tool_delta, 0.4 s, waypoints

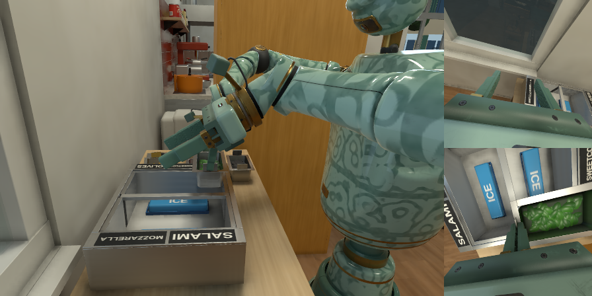R -27 327 746, -16 99 -1, -7 0 100, 2. L -80 157 418, -86 50 -8, -10 -1 100, 72. Base. Camera 541, 1 34 94, 100 -2 0

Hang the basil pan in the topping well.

R493501535500500499498 L500500500 B500500500
